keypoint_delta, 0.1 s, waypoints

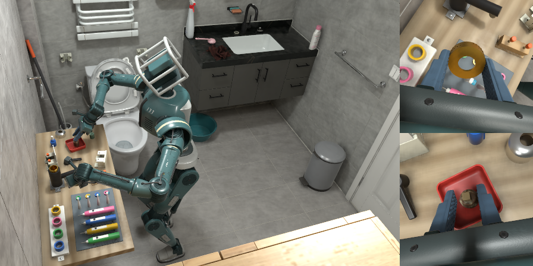R -556 1425 1554, -58 79 -20, -33 -1 94, 29. L -435 1305 1134, -36 80 47, 78 -1 62, 46. Base. Camera 1492, 6 65 76, 100 -9 0

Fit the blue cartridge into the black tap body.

R501500501501499492495499504 L499500501493499493508499505 B499500500
